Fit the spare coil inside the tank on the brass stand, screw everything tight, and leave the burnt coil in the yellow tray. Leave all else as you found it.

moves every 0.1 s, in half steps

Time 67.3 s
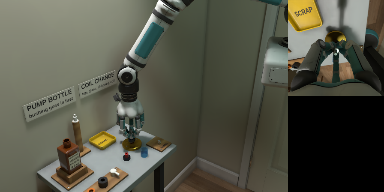C525 R483648473500600500596500471017t500484646i514495646m511512647r489515645l483494645e546505469

hold
R499492498501498502500r502495498
Rt500504498i494501497m497495497r501497499l504501498
Rt500499500i500500501m500499500r500500499l499500500
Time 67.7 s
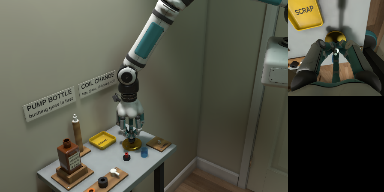C525 R483648473500600501596500473018t500484646i514495646m511512647r489515645l483494645e546505469

Ri501500500m500501500r500501500
Rr499501500l499500500
Rt500499500i500500499m500500499
R503496501498506501500t500498500i500499499m500500499r499501500l498499500
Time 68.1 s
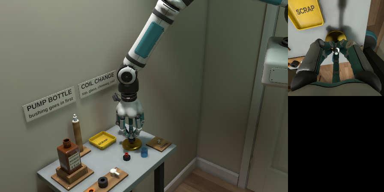C525 R483648472500600501596500473022t500483646i517495647m512514648r489516645l482494645e547505469

R503496501498544501500t500497500i502499499m501502499r498502500l497499500
R503498501500584500500m501502499r499501500l498499500
R503498501500600500500m501502499l499500500
R503500501500604500500t500499500r501499500l501500500
